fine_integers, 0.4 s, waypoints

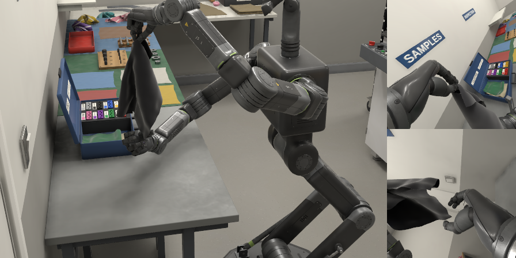R 552 134 1064, -21 78 59, 96 26 -1, 44, tips 15 18 124, 24 76 126, 6 76 125, -10 41 66, -21 40 59. L 542 89 1374, 32 -38 -87, -56 66 -50, 0, tips 16 -38 125, 25 -50 126, 8 -50 126, -10 -43 56, -22 -42 51. Base. Camera 671 1631 1808, -17 -88 -44, -98 19 -1
55198,13367,106422,-6168,-7979,-11960,4361,1526,1752,12404,2366,7599,12554,634,7628,12507,-983,4054,6589,-2099,3954,5950,54228,8878,137404,-9895,27016,-7182,0,1590,-3783,12544,2529,-4956,12552,832,-5016,12649,-1010,-4256,5588,-2172,-4157,5124,0,0,0

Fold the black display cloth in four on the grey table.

54656,15238,108046,-6278,-8056,-11967,4360,1538,1729,12405,2363,7603,12552,630,7576,12500,-984,4044,6523,-2074,3956,5964,54285,8951,137436,-10001,26983,-7148,0,1711,-6244,11549,2065,-3834,12077,538,-3851,11972,-1051,-4172,5687,-2124,-4143,5151,4,51,2
